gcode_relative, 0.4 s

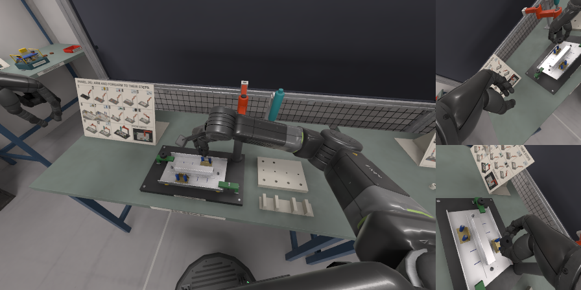R 463 -16 170, 0 0 -100, 93 36 0, 23, tips 15 27 125, 24 65 126, 7 65 126, -10 43 56, -22 42 51. L 451 357 371, 0 0 -100, -82 57 0, 12, tips 15 -33 125, 24 -60 126, 6 -61 125, -10 -40 66, -22 -39 60. Base. Head -9 47. Camera 71 -14 616, 67 -11 -73, -15 -99 0

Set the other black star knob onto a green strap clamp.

T1 G91 G1 X-1.0 Y-1.6 Z0.4 A0.1 B0.0 C0.0 S8.6
T2 G91 G1 X-1.0 Y-1.6 Z0.8 A0.2 B-0.1 C0.0 S12.3
M100 (base) -17.8 -42.1 -2.4
